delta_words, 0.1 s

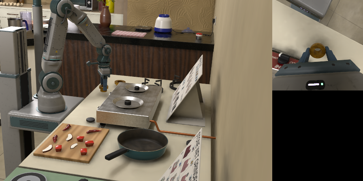R -161 669 1994, 1 100 0, -32 0 95, 52. Base. Camera 719, 1 32 95, 100 -4 0

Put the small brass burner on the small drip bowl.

R right 24 up 55 near 17 tipaway 0 close 10
